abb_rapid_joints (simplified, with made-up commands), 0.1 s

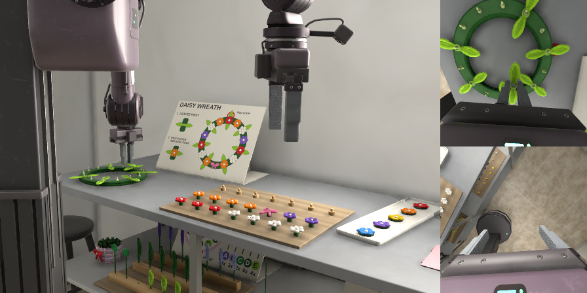R joints -31 120 23 122 -67 16 139, 393 -328 331, 0 0 -100, 0 -100 0, 110. L joints 0 7 91 83 25 -90 12, 32 635 67, 0 0 -100, 79 62 0, 15. Torso joints 850. Base. Camera 236 -1038 434, 8 98 -18, 100 -8 1
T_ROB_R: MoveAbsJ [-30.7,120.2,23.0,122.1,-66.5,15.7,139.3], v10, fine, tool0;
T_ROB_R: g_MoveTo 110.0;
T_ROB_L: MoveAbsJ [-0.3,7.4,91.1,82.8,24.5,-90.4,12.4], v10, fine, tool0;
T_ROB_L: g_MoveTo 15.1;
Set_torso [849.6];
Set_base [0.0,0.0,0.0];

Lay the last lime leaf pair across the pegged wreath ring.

T_ROB_L: MoveAbsJ [-1.5,12.3,98.1,76.9,25.5,-89.5,13.5], v400, fine, tool0;
T_ROB_L: g_MoveTo 8.3;
Set_base [0.0,-0.1,0.0];
